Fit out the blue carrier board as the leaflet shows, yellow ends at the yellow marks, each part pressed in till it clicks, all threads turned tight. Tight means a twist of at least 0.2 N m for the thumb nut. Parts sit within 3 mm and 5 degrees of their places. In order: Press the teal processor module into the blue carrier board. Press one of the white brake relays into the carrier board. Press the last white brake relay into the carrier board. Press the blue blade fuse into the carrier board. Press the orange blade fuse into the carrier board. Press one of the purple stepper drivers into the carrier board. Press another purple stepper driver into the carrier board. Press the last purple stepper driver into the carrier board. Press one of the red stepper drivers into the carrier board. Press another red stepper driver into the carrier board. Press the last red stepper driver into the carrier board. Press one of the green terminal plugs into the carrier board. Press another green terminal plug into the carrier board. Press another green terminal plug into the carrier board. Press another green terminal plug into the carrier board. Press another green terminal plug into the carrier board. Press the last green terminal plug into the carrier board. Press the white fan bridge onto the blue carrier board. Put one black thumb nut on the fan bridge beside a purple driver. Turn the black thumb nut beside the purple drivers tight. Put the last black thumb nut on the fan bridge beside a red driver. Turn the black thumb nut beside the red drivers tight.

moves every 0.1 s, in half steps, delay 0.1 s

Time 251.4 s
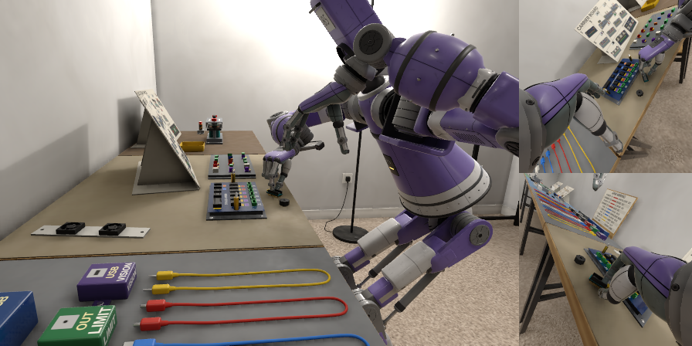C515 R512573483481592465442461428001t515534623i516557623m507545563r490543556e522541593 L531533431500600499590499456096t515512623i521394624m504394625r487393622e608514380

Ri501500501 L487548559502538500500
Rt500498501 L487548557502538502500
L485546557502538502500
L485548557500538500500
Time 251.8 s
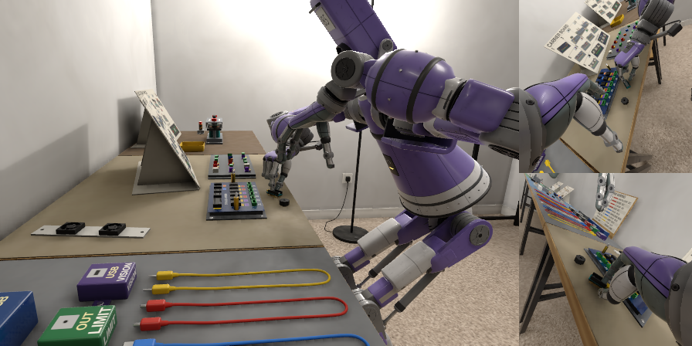C515 R512573483481592465442461428002t515534623i517557624m507545563r490543556e522541593 L528543443500600500574500433096t515512623i521394624m504394625r487393622e600513379

L485548557500538500500
L485548553502538500500
Ri499499499 L487550549502534500500e440504507
Rt500497500 L488548541500522502500e452502507
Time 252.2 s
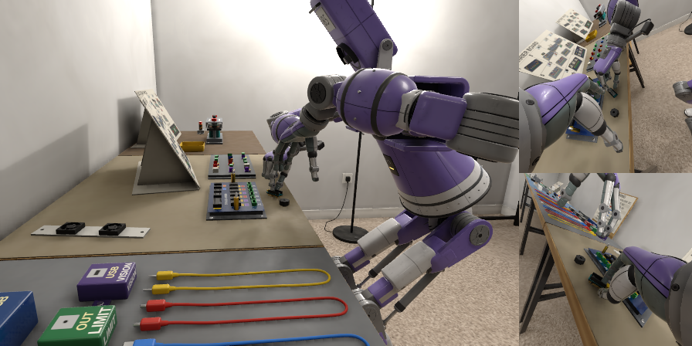C515 R512573483481592465442461428002t515534623i517557625m507545563r490543556e522541593 L525553455501600500552500414096t515512623i521394624m504394625r487393622e587514379

L488542533e464504506
L490544530
Rt500497501 L491544526
L491534518
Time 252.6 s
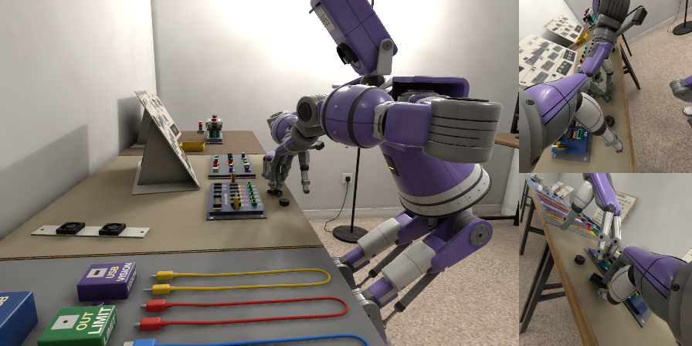C515 R512573483481592465442461428002t515533623i516557624m507545563r490543556e522541593 L523563462500600500546500411096t515512623i521394624m504394625r487393622e577515381

L493522510
L498512504
Ri500501500
Rt499497501
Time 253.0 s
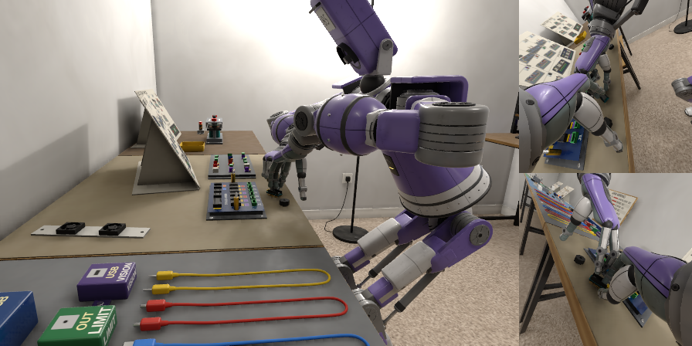C515 R511573483481592465442461428002t515534623i516556624m507545563r490543556e522541593 L522567464500600500547500411096t515512623i521394624m504395626r487393622e574517382

Ri501501501
Lm500498500
hold
hold
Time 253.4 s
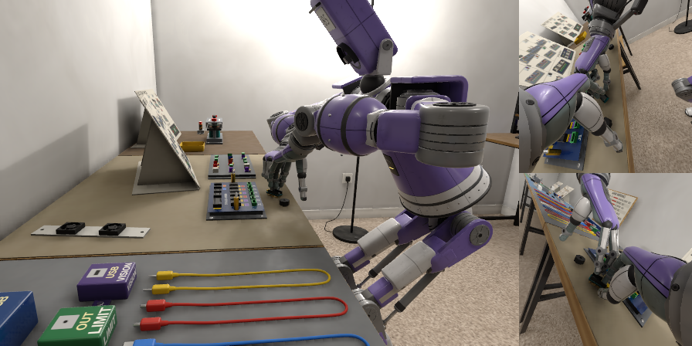C515 R511573483481592465442461428002t516534623i517557624m507545563r490543556e522541593 L522567464499600500547501411096t515512623i521394624m504395626r487393622e574517381

Lm500498499
hold
Rt498496501 L498506500m500497499
L498510502m499497499
Ri499500500 L498512502m499497499
Ri499500499 L496510502
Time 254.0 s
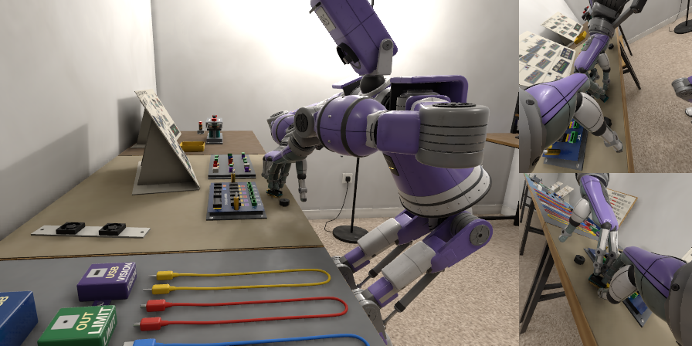C515 R511573483481592465442461429002t516534623i517557624m507545563r490543556e522541593 L522568464499600500547501412096t515512623i521394624m504395625r487393622e574518382

L496510502m499496499
L496508502
Ri500501500 L498506502
Rt497495501 L498506502498500498500
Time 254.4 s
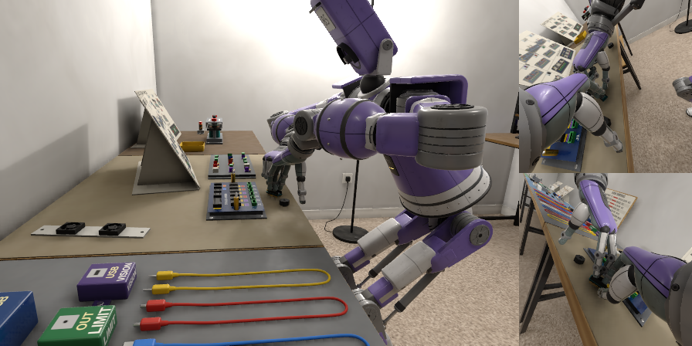C515 R511573484482592465442461429001t516534623i516556623m507545563r490543556e522541593 L521569464499600501547501412096t515512623i521394624m504395625r487393622e574518382

hold
Ri500502501 Lm500495500
Rt496495501
Ri501502501
Rt496494501 Lm499494499
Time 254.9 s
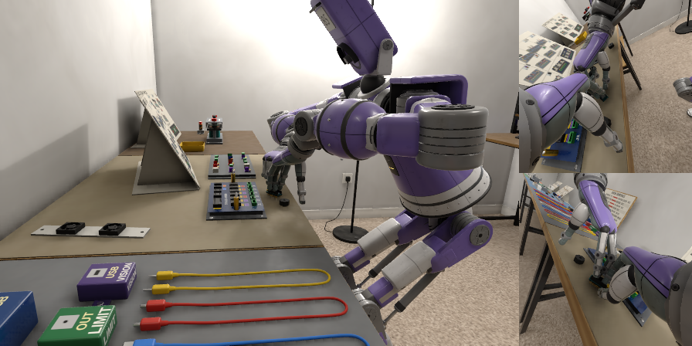C515 R511573484482592465442461429001t516534623i516556624m507545563r490543556e522541593 L521569465499600501547502412096t515512623i521394624m504395626r487393622e574518382

hold
hold
R500500498 Lm499493499
R500496500
R502494500
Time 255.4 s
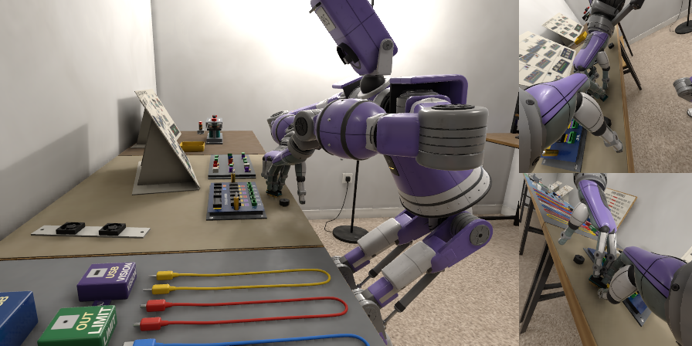C515 R511573484482592465442461429002t515533623i517557624m507545563r490543556e522541593 L521569465499600501547502412096t515512623i521394624m504394626r487393622e574518382

R502492498i500502500
R502490498i500502500
R502490498 Lm499496499
R500488500t502503499
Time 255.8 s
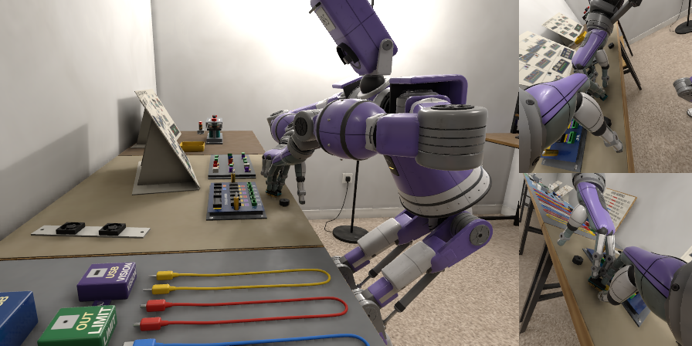C515 R511572484481592465442461429007t512528624i517557624m507545563r490543556e522540594 L521570465499600501547502412096t515512623i521394624m504392625r487393622e574518382

R498488502t503504499 Lm499497499
R496488504t503504499
R494488506
R494488506 Lm500499500
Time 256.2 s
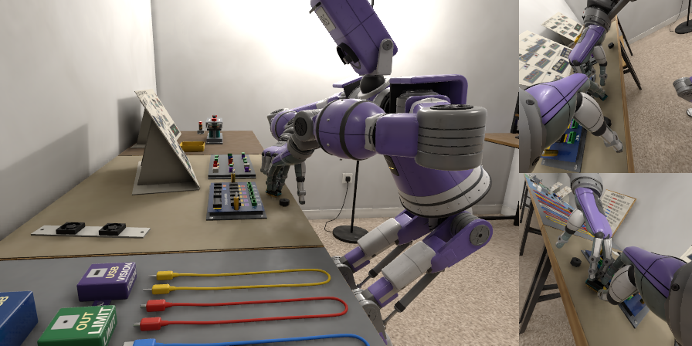C515 R510569485481592465442461428004t515532623i517558624m507545563r490543556e522538594 L521570465499600501547501412096t515512623i521394624m503390625r487393622e574518382

R494492506m500500502r500499502 Lm500501500
Rt500499501i499502501m500498504r500499505
Ri499503501m500499507r500499506 Lm501503501
R500500500t500498501i499503501m500500504r500499505 Lm501504501
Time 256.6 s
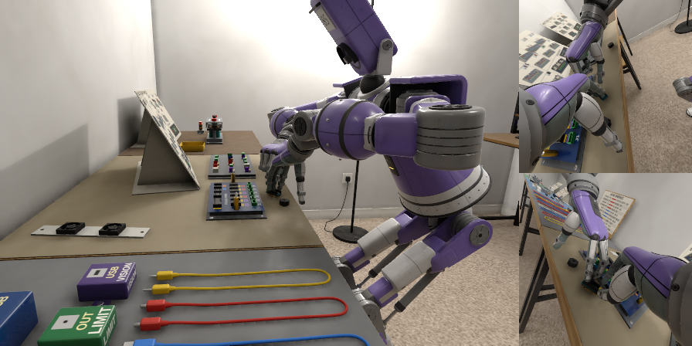C515 R510568486481592465442461428005t515532624i516560625m507543566r490542559e522536596 L521570465499600501547501412096t515512623i521394624m503389624r487393622e574518382

Rm500500503r500499505
Ri499501500m499500502r500499504 Lm501505502
Ri499501500 Lm501506502
Rm500500502r500500502 Lm501507502
Rm500500502
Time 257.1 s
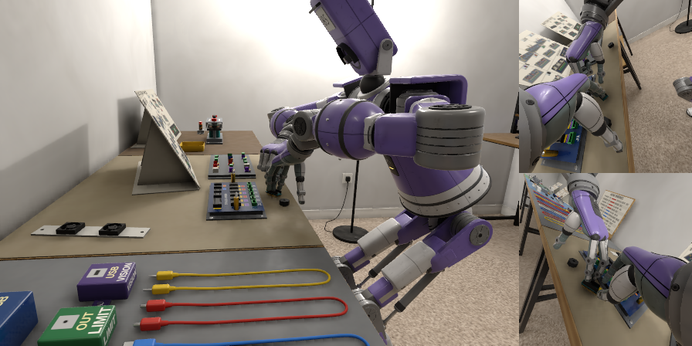C515 R510568486481592465442461428007t515531624i515563625m506543570r490540565e522536596 L521570465499600501547501412096t515512623i521394624m504390625r487393622e573518382

Rm500500502 Lm500507501
Rm500500502
Rm500500502 Lm500507502
hold
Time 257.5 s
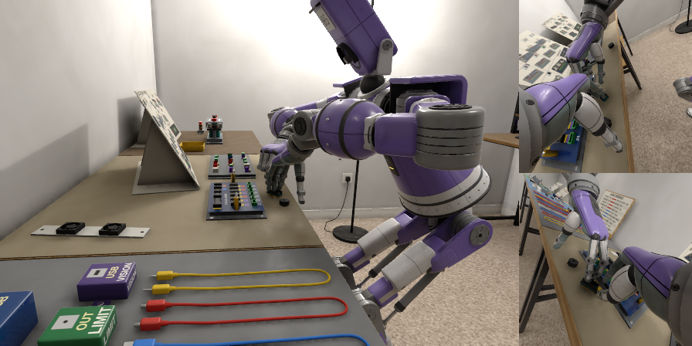C515 R510568486481592465442461428007t515530624i515563625m506543573r490541566e522536596 L521570465499600501547501412096t515512623i521394624m504394625r487393622e574518382

Rm500501501
Lm500505501
L502504498
L502502498
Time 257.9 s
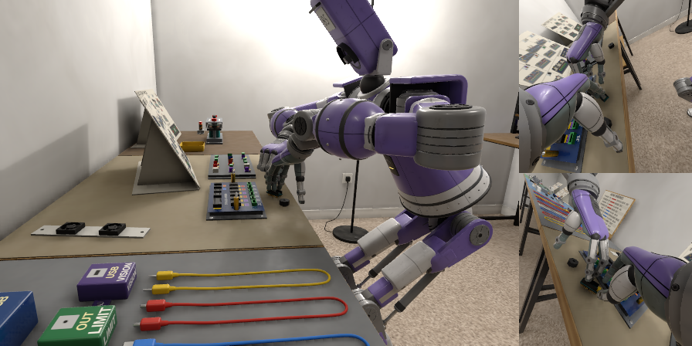C515 R510568486481592465442461428008t515530624i515563625m507544574r490541566e522536596 L521569465499600501547502412096t515512623i521394624m504394626r487393622e574518382

L502498498
L502496500m500503501
L500492500m500501500
L500488500m500497499
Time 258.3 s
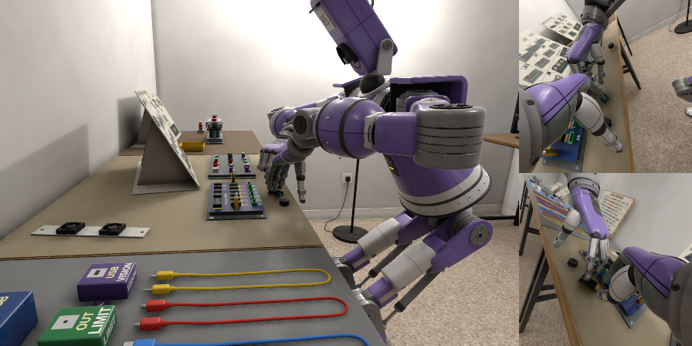C515 R510568486481592465442461428008t515530624i515563625m507544574r490541566e522536596 L521569465500600500547501412096t515512623i521394624m504398626r487393622e574518382

R500496500504506496500t500494500i500506500 L502484498m500496499
R498490500513514491500t500492500i500508500 L504478492m500496499
R498484500519520485500i500507500e462460458 L509466480
R498480502523524481500e459454448 L514448465
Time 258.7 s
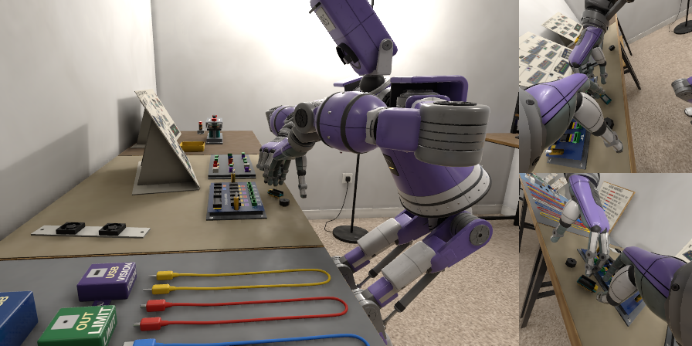C515 R509567486484594471436468430016t515525624i515569625m506544574r490541566e520535593 L522565463500600500547500411096t515512623i521394624m504394625r487393622e574517382

R498480502525524481500 L516440457500494500500
R500480500525524481500 L517442453500482498500
R498480498523524483500 L515450451500472498500
R498480496523526485500 L515452447500466500500
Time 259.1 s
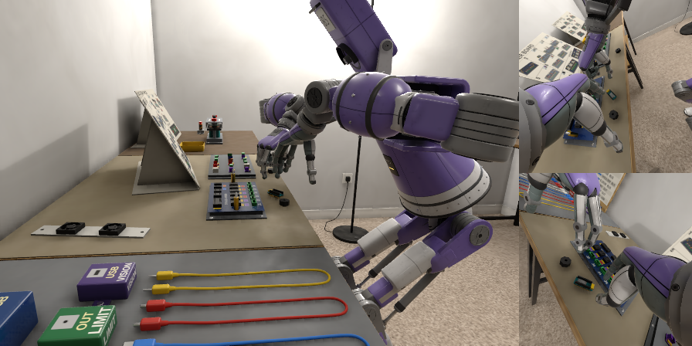C515 R509563487494599490421489439020t515523624i515571625m506544574r490541566e512526582 L525553454500600500554500416096t515512623i521394624m504394625r487393622e585514379

R498484494517528489500 L515454447500466500500
R500486494508534494500 L513456447500464500500
R500488496502538498500 L511456446500464498500
R502488496500540500500e490470455 L513454445500462498500
